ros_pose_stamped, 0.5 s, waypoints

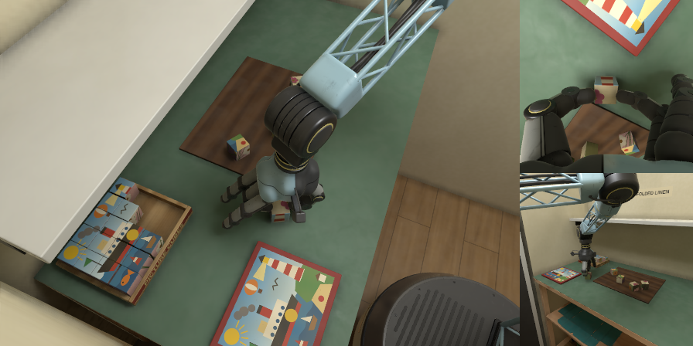R 641 136 43, 4 3 -100, 76 65 5, 32, tips 0 -29 158, 30 112 167, 0 26 160, -30 112 167. Camera 482 459 738, 29 -45 -84, -83 -56 1
pose: {position: {x: 0.6409, y: 0.1360, z: 0.0433}, orientation: {x: 0.416, y: 0.909, z: 0.024, w: 0.011}}
gripper: {position: 0.0320}
thumb: {thumb_x: 0.0000, thumb_y: -0.0295, thumb_z: 0.1578}
index: {index_x: 0.0303, index_y: 0.1124, index_z: 0.1665}
middle: {middle_x: 0.0000, middle_y: 0.0258, middle_z: 0.1602}
ring: {ring_x: -0.0303, ring_y: 0.1125, ring_z: 0.1666}

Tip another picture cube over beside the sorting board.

pose: {position: {x: 0.6330, y: 0.1257, z: 0.0546}, orientation: {x: 0.198, y: 0.979, z: 0.030, w: -0.034}}
gripper: {position: 0.0168}
thumb: {thumb_x: 0.0000, thumb_y: -0.0269, thumb_z: 0.1573}
index: {index_x: 0.0303, index_y: 0.1107, index_z: 0.1678}
middle: {middle_x: 0.0000, middle_y: 0.0228, middle_z: 0.1592}
ring: {ring_x: -0.0303, ring_y: 0.1107, ring_z: 0.1678}
